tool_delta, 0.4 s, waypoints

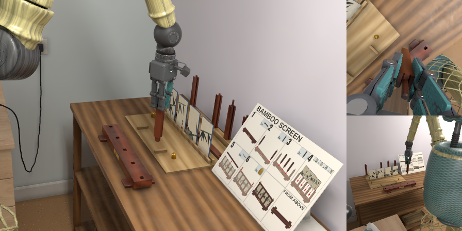R 15 568 1282, -1 100 0, -57 0 -82, 19. Base. Camera 849, 4 43 90, 99 -10 0

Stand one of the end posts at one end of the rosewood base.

R516585526500500553481
